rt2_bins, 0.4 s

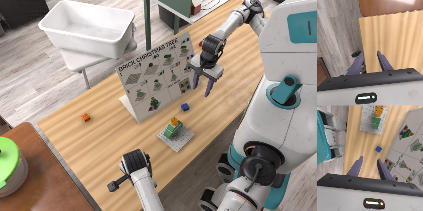R 352 -102 166, 1 1 -100, 98 -17 0, 54. L 360 390 102, 0 0 -100, 97 -23 0, 54. Base. Camera 168 575 1001, 30 -49 -82, -86 -51 0

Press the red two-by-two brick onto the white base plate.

0 131 52 117 128 128 133 146 128 128 128 128 128 128 148 128 128 128
